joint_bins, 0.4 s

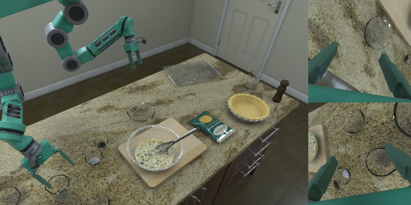R joints 33 -43 33 119 57 -103 -157, 355 -348 188, 54 14 -83, -25 -91 -32, 102. L joints 51 -44 45 122 144 149 -92, 258 402 257, 37 -16 -91, 10 -97 21, 88. Torso joints 512. Base. Camera 889 -642 994, -33 69 -65, 89 46 3

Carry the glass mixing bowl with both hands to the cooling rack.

104 144 128 113 110 134 138 162 95 150 111 119 128 99 169 162 128 128 128 128
